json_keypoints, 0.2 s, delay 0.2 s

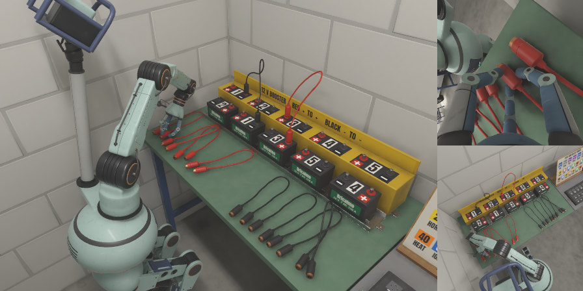R 303 290 21, -64 -10 -76, 75 12 -65, 27, tips 0 -22 147, 18 10 147, -19 10 147. Base. Camera -265 -962 949, 46 65 -61, 79 -61 -5
{"arm": {"points": [379.4, 302.1, 112.2, 285.1, 287.0, 36.0, 320.3, 292.7, 5.7], "thumb": [0.0, -22.2, 147.4], "index": [17.9, 9.6, 147.2], "middle": [-19.0, 10.3, 147.3]}, "base": [0.0, 0.0, 0.000]}

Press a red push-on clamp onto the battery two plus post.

{"arm": {"points": [379.6, 302.1, 109.5, 291.3, 287.9, 28.0, 314.6, 291.7, 8.0], "thumb": [0.0, -15.5, 143.4], "index": [9.9, 6.0, 142.0], "middle": [-10.3, 5.6, 142.3]}, "base": [-0.2, -0.1, 0.000]}
